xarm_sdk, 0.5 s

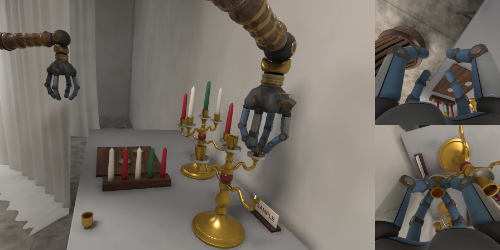R 713 -633 269, -1 1 -100, -15 99 2, 25, tips 0 -22 178, 22 0 178, 0 22 179, -22 0 179. L 471 359 259, 0 0 -100, 66 75 0, 59, tips 0 40 179, 39 0 179, 0 -39 179, -39 0 179. Camera 93 -936 468, 69 68 -24, 71 -69 11
right.set_servo_cartesian([712.8, -633.4, 268.9, 179.1, -0.5, -171.3])
right.set_gripper_position(107)
right.move_thumb(0.0, -22.1, 178.1)
right.move_index(22.0, -0.2, 178.2)
right.move_middle(0.0, 22.1, 178.6)
right.move_ring(-22.1, 0.2, 179.0)
left.set_servo_cartesian([471.1, 358.8, 259.0, -180.0, 0.2, 138.7])
left.set_gripper_position(258)
left.move_thumb(0.0, 39.7, 178.7)
left.move_index(39.4, 0.0, 178.9)
left.move_middle(0.0, -39.3, 178.9)
left.move_ring(-39.3, 0.0, 178.9)

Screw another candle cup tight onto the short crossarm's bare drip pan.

right.set_servo_cartesian([712.7, -633.7, 269.6, 180.0, -0.7, -224.3])
right.set_gripper_position(43)
right.move_thumb(0.0, -12.6, 173.0)
right.move_index(8.8, 0.4, 170.8)
right.move_middle(-0.6, 7.4, 170.6)
right.move_ring(-6.3, -0.4, 170.7)
left.set_servo_cartesian([470.9, 359.1, 258.9, -179.9, 0.3, 138.7])
left.move_thumb(0.0, 40.5, 178.6)
left.move_index(39.3, 0.0, 178.9)
left.move_middle(0.0, -39.2, 178.9)
left.move_ring(-39.3, 0.0, 179.0)
